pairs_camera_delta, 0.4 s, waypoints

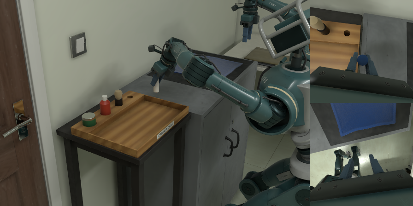R 444 -313 1835, 0 89 45, 52 -38 76, 46. L 4 -92 1647, -38 64 67, 63 -35 69, 23. Base. Camera 767, 0 -89 -45

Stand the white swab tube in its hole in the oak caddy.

R: position x=+0 y=+1 z=+0 rotation rx=+0.0 ry=+0.1 rz=+0.0 | L: position x=-95 y=-2 z=+4 rotation rx=+0.2 ry=-4.6 rz=-1.6 grip=-9 | base forward=+0 left=+0 turn_left=+0.0
